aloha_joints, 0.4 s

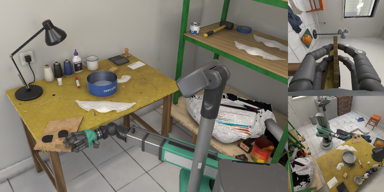R joints -70 77 77 90 -57 -90, 114 794 5, -60 80 0, 0 0 100, 4, tips 18 -10 146, 18 10 146, -18 10 147, -18 -10 147. Torso joints 436. Camera -809 331 972, 82 8 -56, 11 -99 2
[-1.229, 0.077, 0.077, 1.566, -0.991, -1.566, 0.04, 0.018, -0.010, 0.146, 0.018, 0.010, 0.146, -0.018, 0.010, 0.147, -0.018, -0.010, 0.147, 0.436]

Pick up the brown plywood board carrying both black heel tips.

[-1.229, 0.078, 0.078, 1.566, -0.992, -1.565, 0.00, 0.018, 0.016, 0.130, 0.018, -0.027, 0.121, -0.018, -0.026, 0.121, -0.018, 0.028, 0.120, 0.446]
